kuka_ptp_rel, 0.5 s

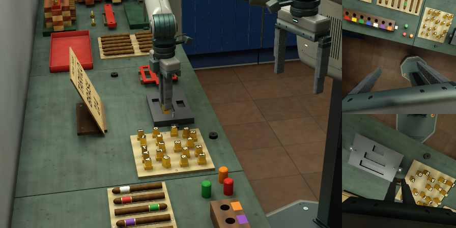R joints 98 41 -102 109 -87 81 -107, 577 -202 92, 0 0 -100, 10 100 0, 17. L joints 120 51 -89 120 119 -101 72, 459 249 325, 0 0 -100, 0 -100 0, 128. Torso joints 703. Base. Camera 1361 1184 921, -44 -76 -48, -86 51 -3

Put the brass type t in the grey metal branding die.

R: PTP_REL {A1 1.39, A2 11.40, A3 -1.93, A4 4.17, A5 -0.96, A6 0.11, A7 47.88}
R: GRIP(0.4)
L: PTP_REL {A1 -0.06, A2 0.01, A3 -0.03, A4 0.02, A5 -0.07, A6 0.04, A7 -0.01}
